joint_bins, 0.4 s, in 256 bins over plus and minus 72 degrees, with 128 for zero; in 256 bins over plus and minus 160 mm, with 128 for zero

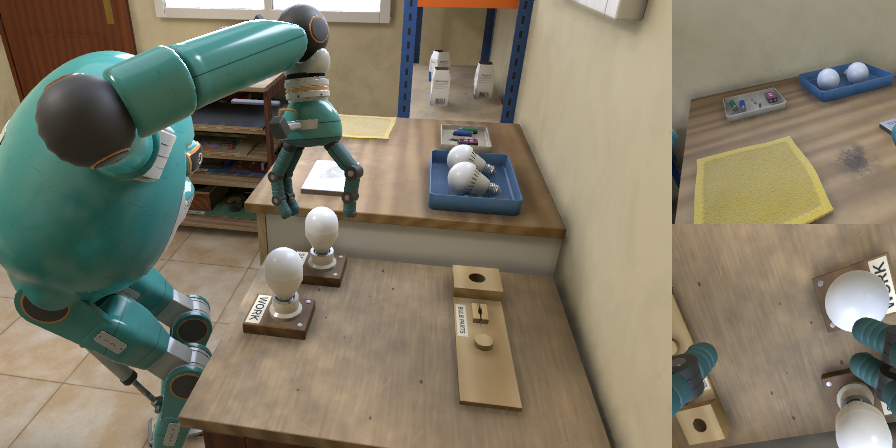R joints 90 120 -38 123 -73 106 73, 354 -446 208, 2 -29 -96, -77 61 -20, 80, tips 0 -49 145, 12 48 147, -12 48 147. L joints 14 63 51 138 -80 46 -104, 442 275 285, 75 -66 -7, -66 -73 -15, 126, tips 0 75 145, 12 -74 147, -12 -74 147. Torso joints 356. Base. Camera 235 -1091 538, 19 86 -48, 98 -22 0

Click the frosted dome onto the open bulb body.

done
